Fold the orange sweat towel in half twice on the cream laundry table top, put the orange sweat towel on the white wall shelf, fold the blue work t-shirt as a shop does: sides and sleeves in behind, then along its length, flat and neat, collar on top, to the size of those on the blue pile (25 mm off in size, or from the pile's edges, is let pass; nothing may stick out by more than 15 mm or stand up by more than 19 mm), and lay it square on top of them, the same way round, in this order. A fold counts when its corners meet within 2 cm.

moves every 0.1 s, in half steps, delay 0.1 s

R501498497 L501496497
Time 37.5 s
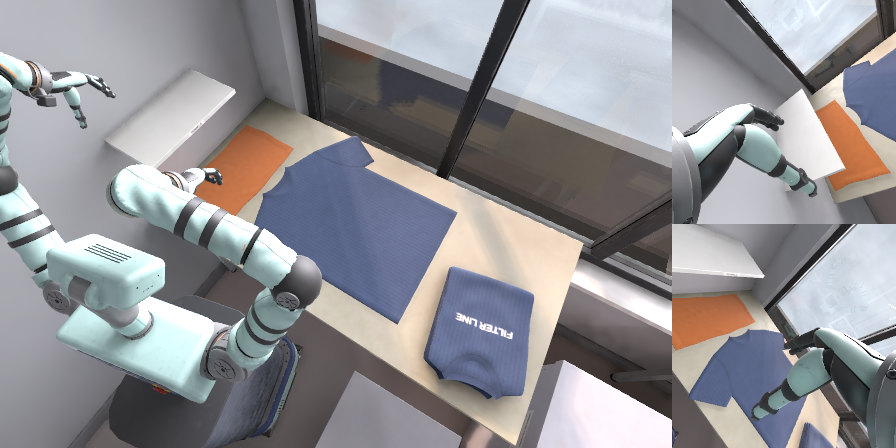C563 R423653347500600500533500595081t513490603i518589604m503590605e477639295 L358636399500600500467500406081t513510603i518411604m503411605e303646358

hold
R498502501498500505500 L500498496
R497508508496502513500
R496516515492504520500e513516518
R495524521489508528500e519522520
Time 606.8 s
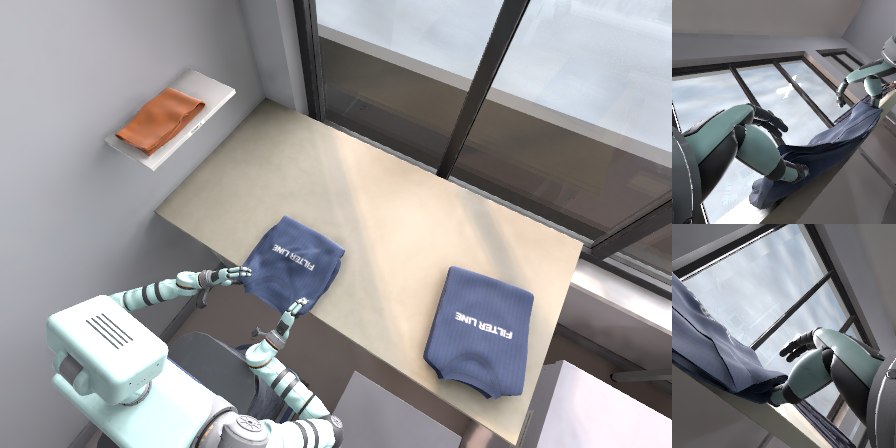C563 R462777317556555562535417543052t513507604i518571605m503573605e484771229 L413776343586550507452586484053t513493604i518428605m504427605e296766314

R504482504485506510500 L505482506485508510500
R505484506482506509500t500501500i500499500m500499500 L505484506485508510500i500501500
R505486506482506509500i500499500m500499500 L504484509483508511500t500499500
R506484508482508509500t500505500i500497500m500498500 L504484509480508510500t500495500i500503500m500501500
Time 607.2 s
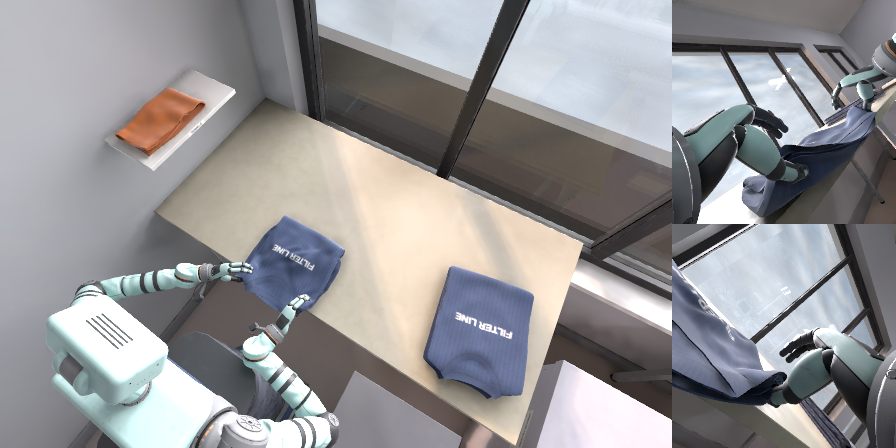C563 R463774319555566551543425551052t513507604i518572605m503572605e481773231 L414773344582557496444580477052t513493604i518428605m504428605e295759326

R507484510480508510500t500502500i500499500e480510528 L507486510479508508500t500499500i500501500m499500500
R507486510480506510500t500505500i500497500m500498500 L507486510479508508500t500495500i500503500m500502500
R507488510480504510500t500499500i500499500m500499500 L507486510480506510500t499500500i500501500
R505488511482504509500t500499500i500501500 L507488510480504510500i501500500
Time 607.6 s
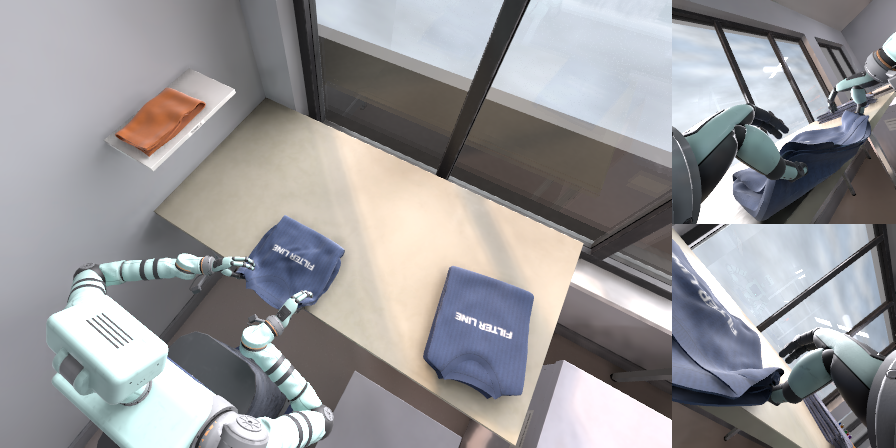C563 R464772321552577538551437559047t513510605i518569605m503570605e476775236 L415770346578560481437571469048t513491604i517431605m503429605e296750337

R506488508482504509500t500499500i500501500 L507488510482504509500i500499500m500501500
R506488508484502508500 L505488511484504508500
R506490508484502508500i500499500 L506490508485502510500i500501500m500501500
R507490510486502507500 L508492507485502510500
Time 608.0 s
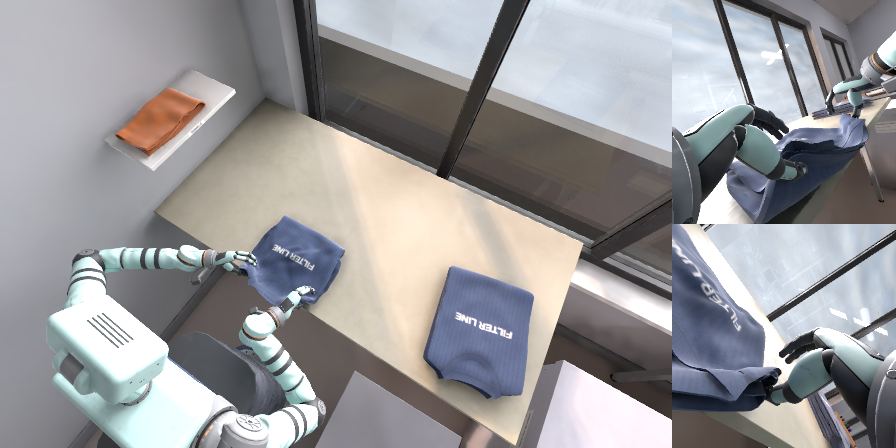C563 R466771323547585525556450566047t513509605i518569605m503569605e470777241 L416769349573562470432562462048t513491604i518431605m503430605e298741345

R507492510486502507500t500501500 L507492510486502507500t500499500
R506494508486502507500 L507492510486502507500
R506494508488500508500e489496523 L506494508488502508500
L504494503494500505500
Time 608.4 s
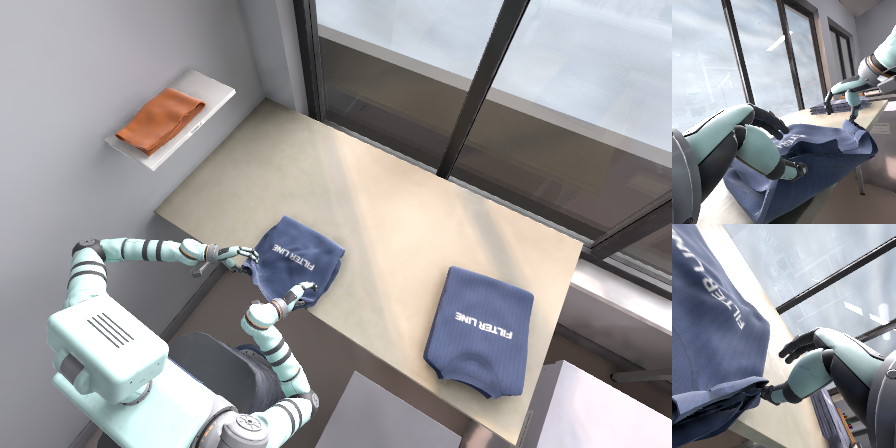C563 R467770325542590514560461570047t513510605i518569605m503569605e464778247 L418768351568562462427553456046t513490604i518432605m503431605e301734351

R502496499498500501500
hold
hold
hold
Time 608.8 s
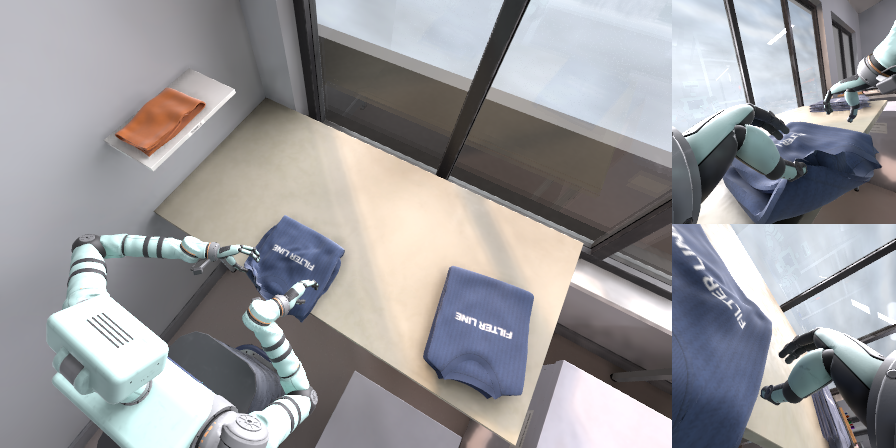C563 R468769326540591511561465571046t513510605i518569605m503569605e464778248 L418767351567563460426550454046t513490604i518432605m503431605e302732353

hold
R501498497
R502498495 L503496496
hold
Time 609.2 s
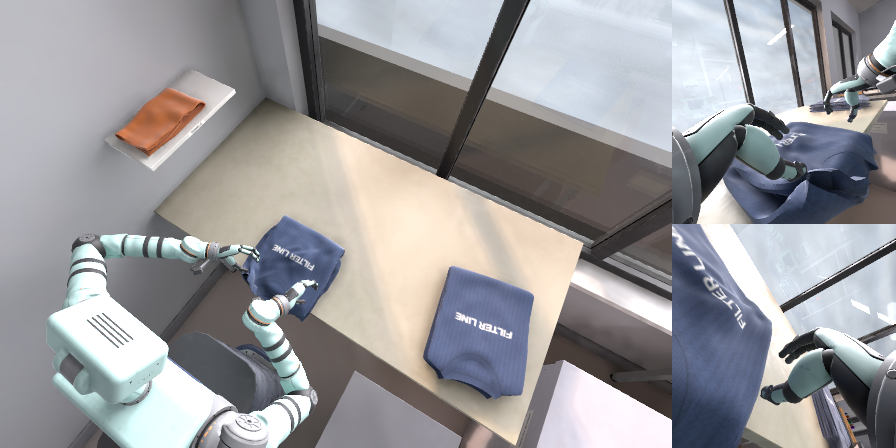C563 R468769326540591511560465571046t513510605i518569605m503569605e464778248 L418767352567563460426550454046t513490604i518432605m503431605e302732353

hold
hold
hold
hold
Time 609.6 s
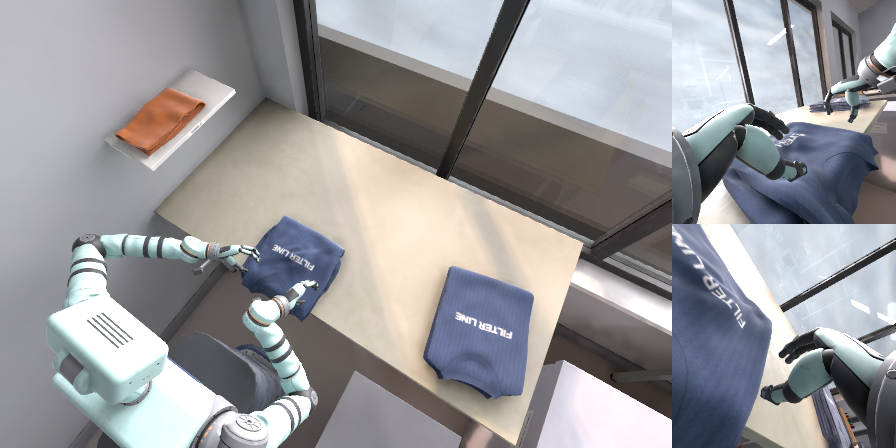C563 R468770326540591511560465571046t513510605i518569605m503569605e464778248 L419767351567563460426550454046t513490604i518432605m503431605e303732353

hold
hold
hold
hold
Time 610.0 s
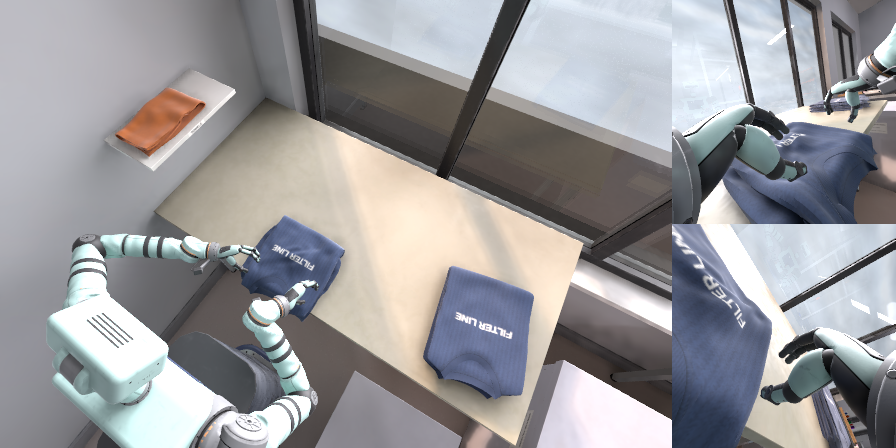C563 R468770326540591511560465571046t513510605i518569605m503569605e464778248 L419767351567563460426550454046t513490604i518432605m503431605e303732353

hold
R496494491510498497500t500499500i500501500m500501500 L494496492510498497500t500501500i500498500m500499500
R492492484521496492500t500497500i500503500m500502500 L488494486520496495500t500503500i500497500m500497500
R493492481524496490500 L488492481523496493500
